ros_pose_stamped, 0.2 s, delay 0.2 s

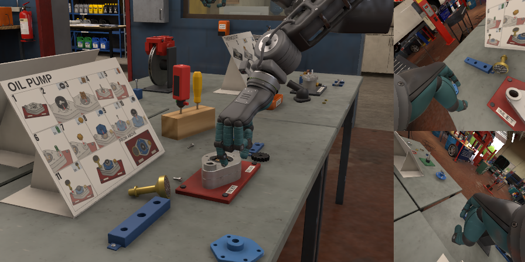R 441 -417 388, 1 -1 -100, 100 2 1, 13, tips 17 27 107, 17 67 108, 6 43 74, -10 41 66. L 369 668 125, 0 0 -100, -67 -75 0, 26, tips 15 -18 124, 15 -76 125, 6 -43 74, -10 -40 66. Base. Camera 397 1468 417, 6 -96 -29, -100 -6 1
right_pose: {position: {x: 0.4409, y: -0.4173, z: 0.3880}, orientation: {x: 0.701, y: 0.713, z: 0.000, w: 0.004}}
right_gripper: {position: 0.0125}
right_thumb: {thumb_x: 0.0172, thumb_y: 0.0274, thumb_z: 0.1066}
right_index: {index_x: 0.0173, index_y: 0.0665, index_z: 0.1077}
right_middle: {middle_x: 0.0064, middle_y: 0.0433, middle_z: 0.0743}
right_ring: {ring_x: -0.0099, ring_y: 0.0405, ring_z: 0.0659}
left_pose: {position: {x: 0.3689, y: 0.6678, z: 0.1254}, orientation: {x: -0.934, y: 0.357, z: 0.001, w: 0.000}}
left_gripper: {position: 0.0262}
left_thumb: {thumb_x: 0.0148, thumb_y: -0.0183, thumb_z: 0.1240}
left_index: {index_x: 0.0152, index_y: -0.0757, index_z: 0.1255}
left_middle: {middle_x: 0.0059, middle_y: -0.0433, middle_z: 0.0742}
left_ring: {ring_x: -0.0102, ring_y: -0.0399, ring_z: 0.0655}
base: {forward: 0.0000, left: 0.0000, turn_left: 0.000}

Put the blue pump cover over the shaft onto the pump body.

right_pose: {position: {x: 0.4406, y: -0.4172, z: 0.3879}, orientation: {x: 0.701, y: 0.713, z: 0.000, w: 0.004}}
left_pose: {position: {x: 0.3697, y: 0.7179, z: 0.1258}, orientation: {x: -0.996, y: 0.088, z: 0.000, w: 0.001}}
left_gripper: {position: 0.0265}
left_thumb: {thumb_x: 0.0149, thumb_y: -0.0181, thumb_z: 0.1240}
left_index: {index_x: 0.0151, index_y: -0.0760, index_z: 0.1254}
left_middle: {middle_x: 0.0058, middle_y: -0.0434, middle_z: 0.0740}
left_ring: {ring_x: -0.0102, ring_y: -0.0399, ring_z: 0.0656}
